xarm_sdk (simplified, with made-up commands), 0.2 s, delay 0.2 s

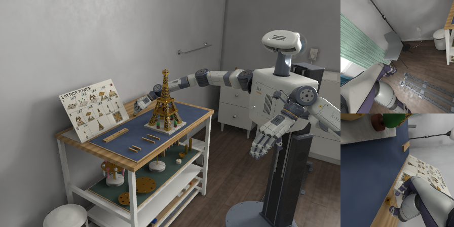R 600 -728 36, 45 -53 -72, 76 65 0, 18, tips 15 24 124, 15 70 126, 6 43 74, -10 40 66, -21 39 59. L 406 363 299, 0 0 -100, -100 0 0, 96, tips 15 12 123, 21 -106 124, 4 -106 125, -13 -107 122, -28 -104 102. Base. Camera 1042 1034 806, -34 -85 -40, -93 36 1
right.set_servo_cartesian([599.6, -727.9, 36.3, 179.8, 44.1, 130.1])
right.set_gripper_position(157)
right.move_thumb(15.1, 23.9, 124.4)
right.move_index(15.1, 70.0, 125.7)
right.move_middle(6.5, 43.3, 74.0)
right.move_ring(-9.7, 40.1, 66.0)
right.move_little(-21.0, 38.8, 59.4)
left.set_servo_cartesian([405.7, 363.2, 298.7, 180.0, 0.0, -90.0])
left.set_gripper_position(850)
left.move_thumb(15.0, 12.0, 123.1)
left.move_index(21.1, -105.7, 124.2)
left.move_middle(4.0, -106.2, 125.3)
left.move_ring(-12.6, -106.9, 121.5)
left.move_little(-28.2, -104.4, 102.2)
base.move(0.0, 0.0, 0.0)

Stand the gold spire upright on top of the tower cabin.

right.set_servo_cartesian([601.9, -731.6, 27.1, 180.0, 44.8, 127.8])
right.set_gripper_position(154)
right.move_thumb(15.2, 24.0, 124.8)
right.move_index(15.1, 69.6, 125.7)
right.move_middle(6.5, 43.3, 74.1)
right.move_ring(-9.8, 40.2, 66.2)
right.move_little(-20.7, 38.8, 59.4)
left.set_servo_cartesian([405.5, 363.2, 298.8, 180.1, 0.0, -90.0])
base.move(0.1, 0.1, 0.0)
